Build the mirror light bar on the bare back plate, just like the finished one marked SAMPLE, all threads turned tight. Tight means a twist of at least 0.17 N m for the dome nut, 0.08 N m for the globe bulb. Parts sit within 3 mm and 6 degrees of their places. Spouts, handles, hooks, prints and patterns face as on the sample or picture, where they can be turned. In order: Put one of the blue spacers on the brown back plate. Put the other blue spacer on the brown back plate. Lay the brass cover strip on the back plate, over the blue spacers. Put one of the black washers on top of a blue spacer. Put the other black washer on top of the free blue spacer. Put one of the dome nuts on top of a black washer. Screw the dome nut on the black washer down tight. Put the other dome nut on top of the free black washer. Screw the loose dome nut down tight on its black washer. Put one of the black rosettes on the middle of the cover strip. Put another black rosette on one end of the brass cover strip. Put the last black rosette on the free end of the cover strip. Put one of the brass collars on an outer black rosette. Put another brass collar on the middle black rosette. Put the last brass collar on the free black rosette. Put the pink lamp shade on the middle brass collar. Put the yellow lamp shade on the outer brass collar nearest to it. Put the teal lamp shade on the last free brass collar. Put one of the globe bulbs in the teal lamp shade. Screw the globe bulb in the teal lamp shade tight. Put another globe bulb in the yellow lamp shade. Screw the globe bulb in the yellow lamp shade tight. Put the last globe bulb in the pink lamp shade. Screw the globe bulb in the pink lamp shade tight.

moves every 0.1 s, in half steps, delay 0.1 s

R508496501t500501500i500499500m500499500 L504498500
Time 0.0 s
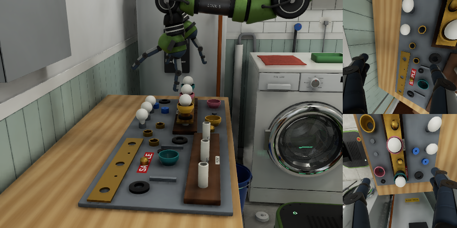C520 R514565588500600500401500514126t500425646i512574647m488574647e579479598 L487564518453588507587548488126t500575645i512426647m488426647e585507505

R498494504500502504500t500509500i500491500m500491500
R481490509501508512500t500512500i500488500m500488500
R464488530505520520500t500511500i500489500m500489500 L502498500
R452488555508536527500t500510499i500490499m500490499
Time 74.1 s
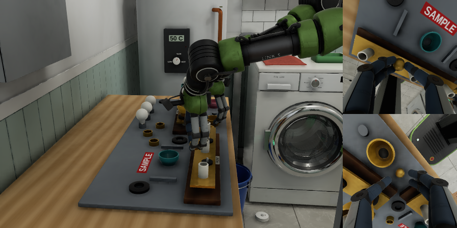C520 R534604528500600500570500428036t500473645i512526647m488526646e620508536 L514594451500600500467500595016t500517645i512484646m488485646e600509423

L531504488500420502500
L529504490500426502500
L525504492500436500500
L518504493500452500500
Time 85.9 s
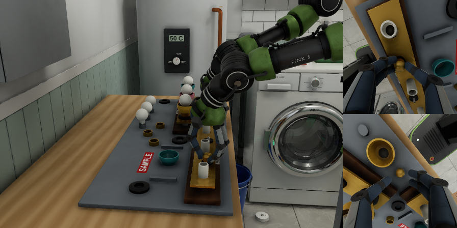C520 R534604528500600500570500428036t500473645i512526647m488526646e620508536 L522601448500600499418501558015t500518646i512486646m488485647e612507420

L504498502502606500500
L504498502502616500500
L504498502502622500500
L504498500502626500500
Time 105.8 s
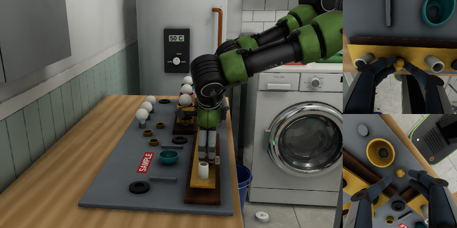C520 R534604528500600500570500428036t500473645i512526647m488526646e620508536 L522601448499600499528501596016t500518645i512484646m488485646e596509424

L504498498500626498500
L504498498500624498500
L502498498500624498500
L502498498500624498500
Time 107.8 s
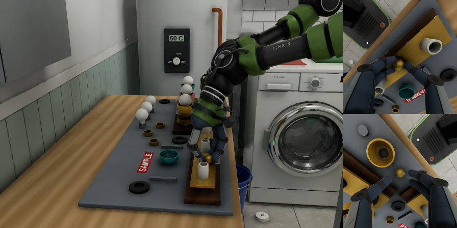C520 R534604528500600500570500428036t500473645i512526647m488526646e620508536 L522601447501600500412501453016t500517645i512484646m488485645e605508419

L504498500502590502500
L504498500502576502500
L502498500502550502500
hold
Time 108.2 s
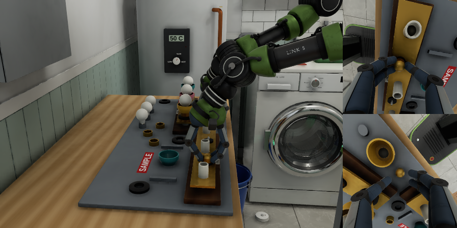C520 R534604528500600500570500428036t500473645i512526647m488526646e620508536 L522601448500600499401501511016t500518645i512485646m488485645e611507418

hold
hold
Li500506498m500506498
L502498500502500500500t500492497i500505499m500505499
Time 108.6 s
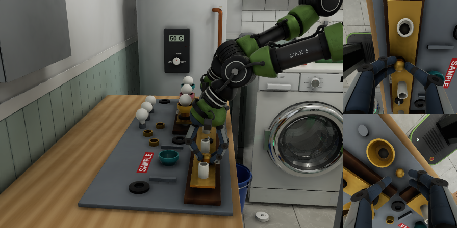C520 R534604528500600500570500428036t500473645i512526647m488526646e620508536 L522601448500600499402500521016t500518645i512485646m488485645e612507418

Lt500497499i500502500m500502500
Lt500501500i500499500m500499500
Lt500502500i500498499m500498499
L502498500500496500500t500503500i500497500m500497500
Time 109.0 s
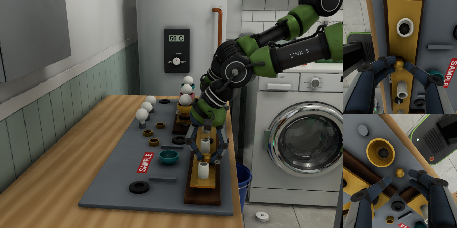C520 R534604528500600500570500428036t500473645i512526647m488526646e620508536 L522601448500600500402500521017t500518645i512484646m488484646e612507418

L504498500500476500500t500504500i500496500m500496500
L504498500500452500500t500506500i500494501m500494501
L502500498500428500500t500504500
L500498498500412500500
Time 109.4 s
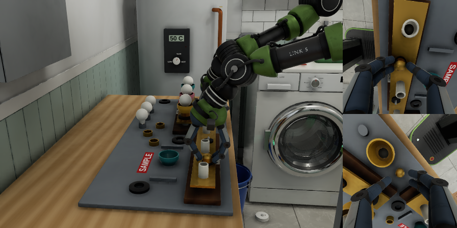C520 R534604528500600500570500428036t500473645i512526647m488526646e620508536 L522601448500600500400500508026t500523645i512480646m488480646e611507417

L498498500500400502500i500498500m500497500
L498498500500390502500
L500498500500382502500i500499500
L500498500500376500500
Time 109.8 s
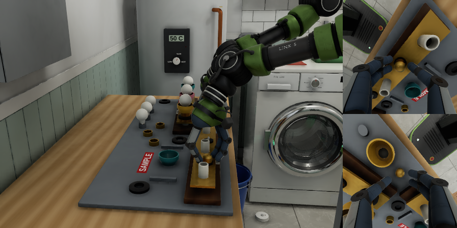C520 R534604528500600500570500428036t500473645i512526647m488526646e620508536 L522601447500600500413500451032t500525645i512476646m488476646e605508418

L502498500500374500500
L502498500500374498500
L504498500500374498500
L504498502500374498500
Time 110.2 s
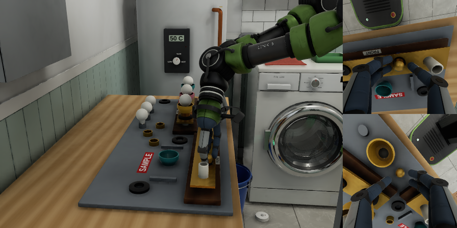C520 R534604528500600500570500428036t500473645i512526647m488526646e620508536 L522601447499600500473500404032t500525645i512476646m488475646e595509424

L504500500500374498500
L502498500500374498500
L502498500500378498500
L502498500500388498500
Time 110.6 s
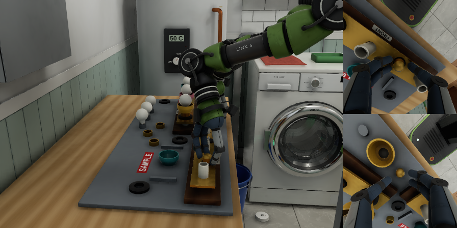C520 R534604528500600500570500428036t500473645i512526647m488526646e620508536 L522601447499600500549501413032t500525645i512476646m488475646e584508429

L502498500500408498500
L502498498500444500500
L502498500500476500500
hold
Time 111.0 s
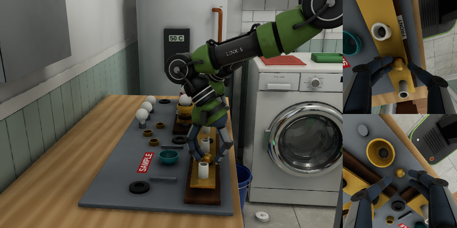C520 R534604528500600500570500428036t500473645i512526647m488526646e620508536 L522601447500600500589500455032t500525645i512476646m488475646e580507429

hold
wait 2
L500500498
hold
L500500498
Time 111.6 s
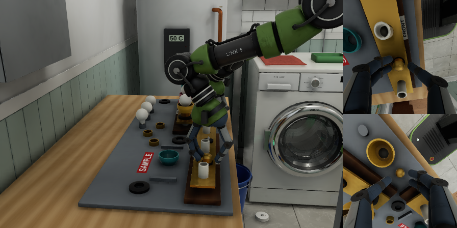C520 R534604528500600500570500428036t500473645i512526647m488526646e620508536 L523601448500600500590500457032t500525645i512476646m488475646e580507429

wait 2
Lt500499500i500501500m500501500
Lt500491500i500510500m500509500
Lt500489500i500512500m500511500
Lt500490500m500511500
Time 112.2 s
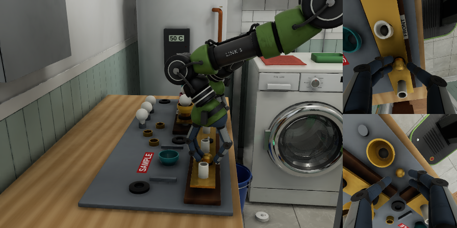C520 R534604528500600500570500428036t500473645i512526647m488526646e620508536 L522601447500600500590500457024t500521645i512480647m488479646e579507429

Lt500495498i500503498m500503499
Lt500486493i500511495m500509496
L502500500t500478488i500517492m500515493
L500498500500518500500t500481490m500514494
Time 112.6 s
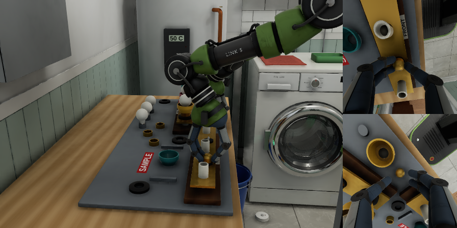C520 R534604528500600500570500428036t500473645i512526647m488526646e620508536 L522602447500600500590500457015t500516645i512483646m488484646e579507429

L500498500500544500500
L500498500500566500500t500481490i500518492m500514494
L500498500500576500500t500481491i500517493m500513495
L500498500500578500500
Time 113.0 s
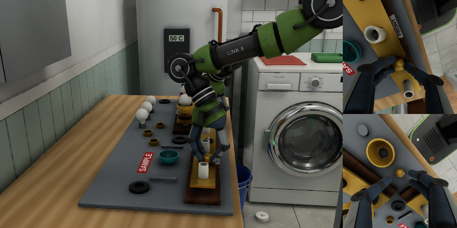C520 R534604528500600500570500428036t500473645i512526647m488526646e620508536 L522602447500600500575500434014t500516644i512484646m488485645e580507430

L502498500500578500500m500514494
L502500500498576500500
L502500500498576500500t500478488i500520491m500516493
L502500500498578500500t500475486i500522490m500518492
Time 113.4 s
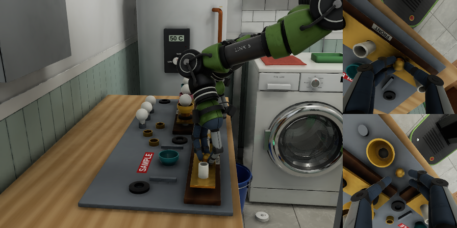C520 R534604528500600500570500428036t500473645i512526647m488526646e620508536 L522602447500600500535500406014t500516644i512484646m488485645e584508429

L502500500500578500500t500473485i500524489m500519491
L504500500500578500500
L504500500500578502500
L504500500498578502500
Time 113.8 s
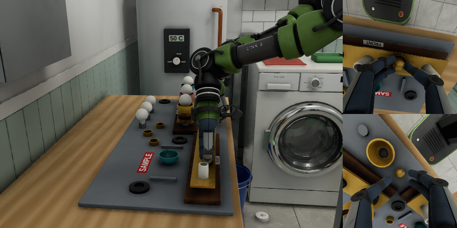C520 R534604528500600500570500428036t500473645i512526647m488526646e620508536 L521602447500600501487501401014t500515644i512484646m488486645e591508427

L506500498498578500500
L506500498498578500500
L506500498498578500500i500526488m500516493
L506500496500578502500
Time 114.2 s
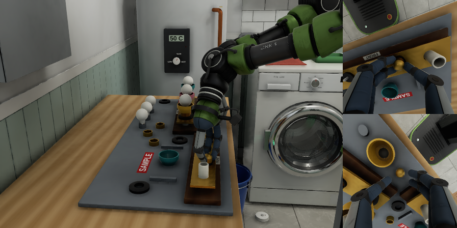C520 R534604528500600500570500428036t500473645i512526647m488526646e620508536 L521602448500600501443501418013t500515643i512483646m488487644e598509423

L506500496500578502500
L506500496500578502500
L506500494498578502500
L504500494498578502500
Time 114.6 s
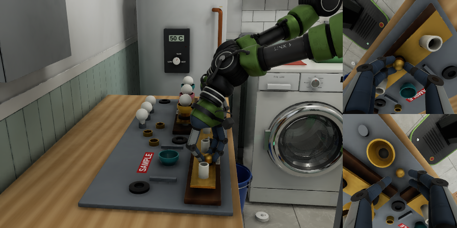C520 R534604528500600500570500428036t500473645i512526647m488526646e620508536 L521602448500600501411500454013t500515643i512482646m488488644e604508419

L506500494500578500500t500474486i500528486m500515493
L506500494500578500500
L505500492500576502500i500529486m500511495
L503500492500558502500
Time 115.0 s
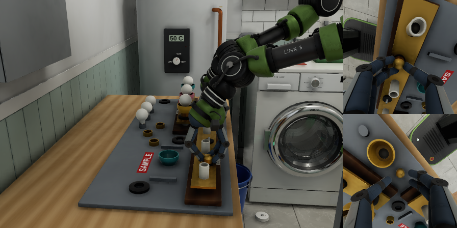C520 R534604529500600500570500428036t500473645i512526647m488526646e620508536 L521602448501600500400501501011t500514643i512481646m488492643e609508418

L501500492502532502500i500531485m500507497
L500500494502512502500t500476487i500532484m500503498
L500500494502504502500
Lt500475486i500534483m500505498
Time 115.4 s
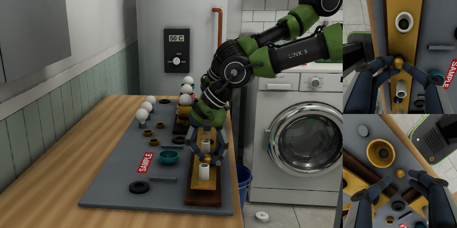C520 R534604529500600500570500428036t500473645i512526647m488526646e620508536 L521602448500600499402501520009t500513643i512480646m488495642e611507418

hold
Lt500476487i500531485
Lt500488495i500517494m500502499
Lt500501500i500500501m500499500
L502500496t500502500i500499500m500498500
Lt500503500i500498500m500497500
Lt500503500i500497499m500495500
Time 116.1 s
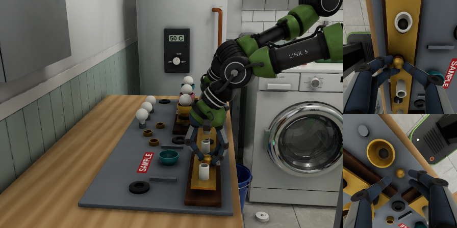C520 R534604529500600500570500428036t500473645i512526647m488526646e620508536 L521602448500600500402500521012t500515643i512478647m488494643e611507418

Lt500507501i500496500m500487502
Lt500507502i500496500m500482504
Lt500506502i500498500m500481504
Lt500504502i500501500m500489503
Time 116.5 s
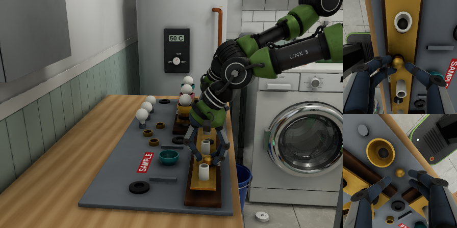C520 R534604528500600500570500428036t500473645i512526647m488526646e620508536 L521602447500600500402500521025t500521644i512474647m488484644e611507418

Lt500503501i500502500m500497501
Lm500502500
hold
hold
L504500500
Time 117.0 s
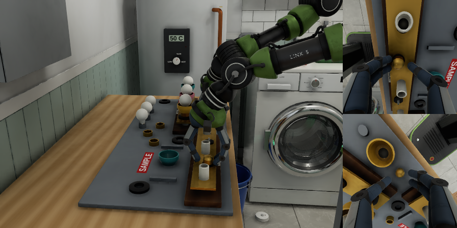C520 R534604528500600500570500428036t500473645i512526647m488526646e620508536 L521602447500600500402500521033t500525646i512475647m488475647e611507418

hold
hold
hold
L502498500500474500500
L502496502500450500500
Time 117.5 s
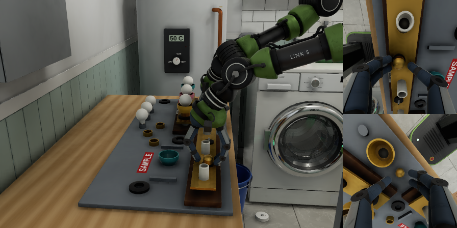C520 R534604528500600500570500428036t500473645i512526647m488526646e620508536 L522602447500600500402500520033t500525646i512475647m488475647e612507418

L502494502500430500500
L500494502500422500500
L498494502500438502500
L498496502500466502500
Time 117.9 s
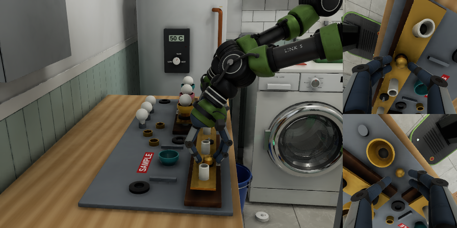C520 R534604528500600500570500428036t500473645i512526647m488526646e620508536 L522601448500600500402500478033t500525646i512475647m488476647e609507417

hold
hold
hold
Lt500494500i500506500m500506500
Lt500488500i500512500m500512500
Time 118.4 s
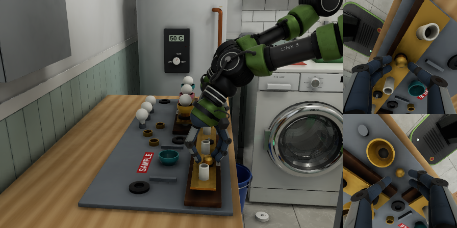C520 R534604528500600500570500428036t500473645i512526647m488526646e620508536 L522601448500600500405500470033t500525646i512475647m488476647e608508418

Lt500491500i500509500m500509500
Lt500490496i500508497m500508497
Lt500481490i500514493m500513494
Lt500472483i500522489m500519490
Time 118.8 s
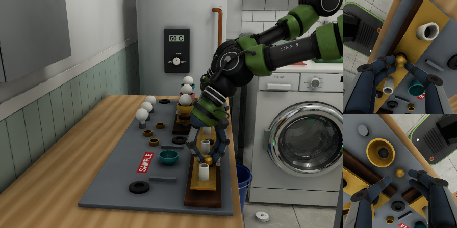C520 R534604528500600500570500428036t500473645i512526647m488526646e620508536 L522601448500600500405500470016t500518645i512482647m488487645e608508418

L504498496500504500500t500472484i500523489
L505500488500522500500i500525488
L505500482500540500500t500475487i500529487m500505499
L505500482500552500500t500477488i500531487m500502500
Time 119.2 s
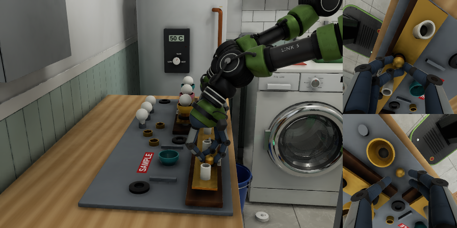C520 R534604528500600500570500428036t500473645i512526647m488526646e620508536 L521602447500600500403501477004t500512642i512479646m488503637e608508418

L505500486498556502500i500532486m500503500
L505500490498556502500
L503500492500552502500t500476487i500534485
L502500494500534502500
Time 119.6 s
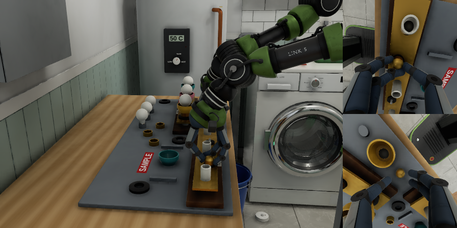C520 R534604529500600500570500428036t500473645i512526647m488526646e620508536 L522602446501600500401501510004t500512643i512479647m488505638e611507418

hold
L502500494500506502500
Lt500477488m500501499
hold
